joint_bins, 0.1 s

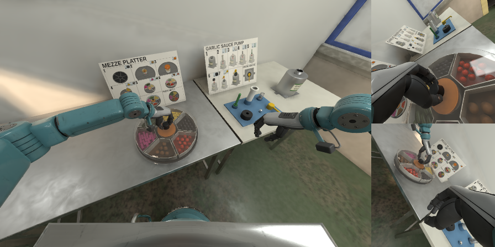R joints 65 86 -67 129 82 -47 0, 400 -292 172, 0 0 -100, 73 68 0, 16, tips 15 31 124, 23 62 126, 7 62 125. L joints 69 39 -78 102 52 -53 25, 520 98 86, 1 0 -100, -75 66 -1, 25, tips 15 -27 124, 24 -67 125, 6 -67 125. Torso joints 298. Base. Head 0 52. Camera 148 0 566, 62 0 -78, 0 -100 0

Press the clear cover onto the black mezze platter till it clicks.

128 128 128 128 128 128 128 44 128 128 128 128 128 128 128 128 128 128 128 128 128 128 128 128 28 127 138 133 129 123 130 129 124 130 128 128 128 128 128 128
